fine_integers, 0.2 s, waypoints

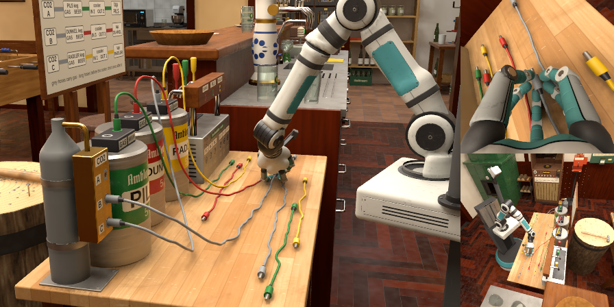R 547 -74 23, 28 -67 -69, -27 63 -72, 23, tips 0 -21 146, 19 -6 146, 12 13 145, -13 15 145, -18 -6 146. Base. Camera -281 1355 547, 56 -79 -27, -82 -58 0
54681,-7431,2320,-5476,26994,-11586,2254,0,-2103,14604,1882,-590,14559,1223,1251,14485,-1251,1468,14502,-1812,-586,14595,0,0,0

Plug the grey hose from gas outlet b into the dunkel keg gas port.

54744,-7631,2057,-5473,26906,-11690,2145,0,-1872,14541,1668,-538,14498,942,1355,14469,-1006,1383,14462,-1557,-480,14496,5,-7,-2
